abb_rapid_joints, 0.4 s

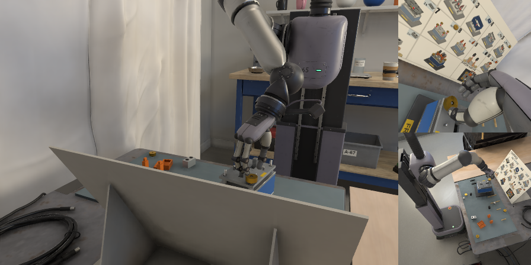R joints 118 9 37 95 77 55 -62, 558 -48 892, 0 0 -100, 87 -49 1, 28, tips 13 19 104, 20 60 105, 6 60 106, -8 33 53. Torso joints 775. Base. Camera 1099 101 1146, -85 -43 -31, -45 89 0
MoveAbsJ [117.9,9.2,37.4,94.5,76.7,55.0,-61.8], vmax, fine, tool0;
g_MoveTo 28.0;
Set_thumb [12.9,19.2,104.2];
Set_index [19.7,59.8,105.0];
Set_middle [5.6,60.0,105.6];
Set_ring [-8.0,33.1,52.8];
Set_torso [775.4];
Set_base [0.0,0.0,0.0];

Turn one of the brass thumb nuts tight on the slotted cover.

MoveAbsJ [122.8,18.0,28.2,99.7,63.3,17.6,-97.3], vmax, fine, tool0;
g_MoveTo 28.4;
Set_thumb [13.1,19.0,104.2];
Set_index [19.6,59.9,104.9];
Set_middle [5.6,59.2,105.4];
Set_ring [-8.1,33.4,54.9];
Set_base [0.1,0.0,0.0];
